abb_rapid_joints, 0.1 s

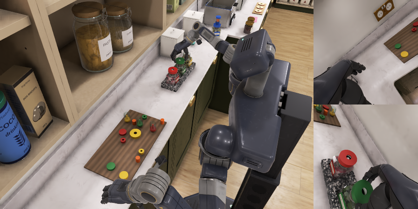R joints 66 86 -74 32 110 -83 -72, 521 -572 136, 0 0 -100, 81 59 0, 53, tips 15 11 124, 24 79 125, 6 79 125, -10 42 56, -22 42 51. L joints 103 71 -39 110 88 -107 -3, 299 457 259, 0 0 -100, -100 0 0, 96, tips 15 12 123, 21 -106 124, 4 -106 125, -13 -107 122, -28 -104 102. Torso joints 626. Base. Camera 37 760 1047, 32 -66 -68, -90 -44 0
T_ROB_R: MoveAbsJ [66.3,86.4,-74.4,31.7,110.0,-83.1,-72.5], vmax, fine, tool0;
T_ROB_R: g_MoveTo 53.1;
T_ROB_R: Set_thumb [14.7,10.7,124.4];
T_ROB_R: Set_index [24.0,78.8,125.1];
T_ROB_R: Set_middle [6.4,78.8,125.3];
T_ROB_R: Set_ring [-10.0,41.9,56.0];
T_ROB_R: Set_little [-21.8,41.9,50.9];
T_ROB_L: MoveAbsJ [102.9,71.2,-38.8,110.2,88.0,-106.6,-2.5], vmax, fine, tool0;
T_ROB_L: g_MoveTo 96.0;
T_ROB_L: Set_thumb [15.1,12.0,123.1];
T_ROB_L: Set_index [21.1,-105.7,124.2];
T_ROB_L: Set_middle [4.0,-106.2,125.3];
T_ROB_L: Set_ring [-12.5,-106.9,121.5];
T_ROB_L: Set_little [-28.1,-104.4,102.2];
Set_torso [625.9];
Set_base [0.0,0.0,0.0];

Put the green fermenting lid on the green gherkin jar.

T_ROB_R: MoveAbsJ [70.8,85.4,-75.9,40.7,108.3,-76.3,-61.0], vmax, fine, tool0;
T_ROB_R: g_MoveTo 38.4;
T_ROB_R: Set_thumb [15.8,22.3,123.6];
T_ROB_R: Set_index [22.9,72.9,124.6];
T_ROB_R: Set_middle [6.4,71.8,123.5];
T_ROB_R: Set_ring [-10.5,41.4,56.7];
T_ROB_R: Set_little [-21.1,41.1,51.5];
T_ROB_L: MoveAbsJ [103.0,71.0,-38.8,110.4,87.9,-106.6,-2.6], vmax, fine, tool0;
Set_torso [627.0];
Set_base [-0.1,-0.1,0.0];
